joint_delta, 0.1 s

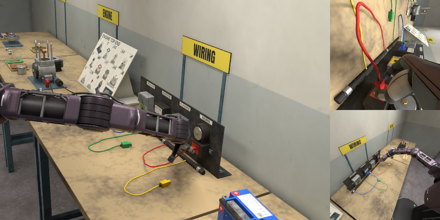R joints 94 42 -124 53 -4 40 28, 679 -253 864, 77 4 -64, -12 99 -7, 13, tips 16 21 104, 13 57 105, 5 37 55, -9 35 48, -19 34 44. Torso joints 576. Base. Camera 4 -1223 1468, 47 80 -37, 87 -49 6

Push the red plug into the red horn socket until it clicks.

R461557570586520419408501t498499500i500500501m500500505r500499505l500500503 B500500500
